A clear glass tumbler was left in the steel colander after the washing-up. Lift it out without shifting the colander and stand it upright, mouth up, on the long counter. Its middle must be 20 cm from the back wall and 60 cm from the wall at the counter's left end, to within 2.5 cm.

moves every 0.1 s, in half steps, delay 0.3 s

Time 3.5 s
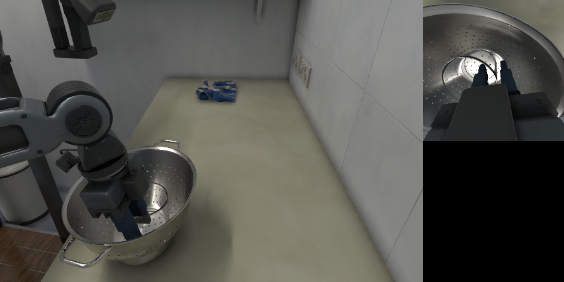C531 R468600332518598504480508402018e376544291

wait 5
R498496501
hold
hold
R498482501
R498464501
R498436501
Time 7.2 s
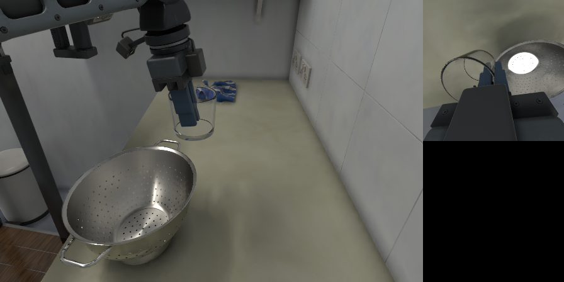C531 R494562365518598504479508403009e423514303

R568510594
R568516590
R568526588e576522573
R565536587e574532579
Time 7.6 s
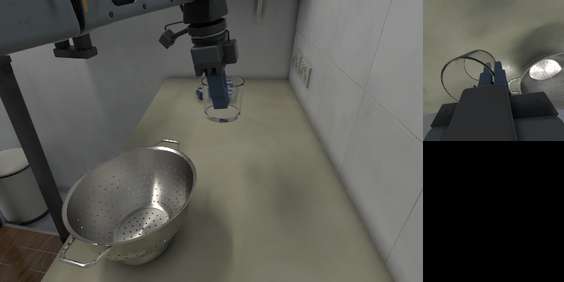C531 R509563385518598504479508402009e443513317

R559550579
R556560572501498497500
R547576562
R538588551
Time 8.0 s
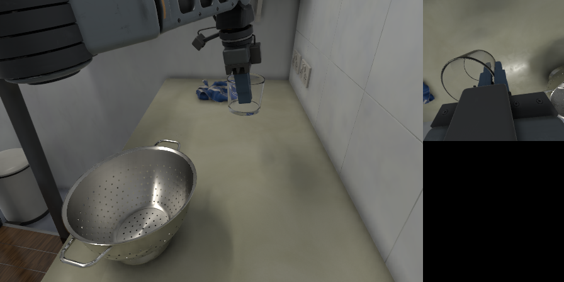C531 R523570403518598504479508403009e458518333

R526598534
R518600521
R509584509
R501564502
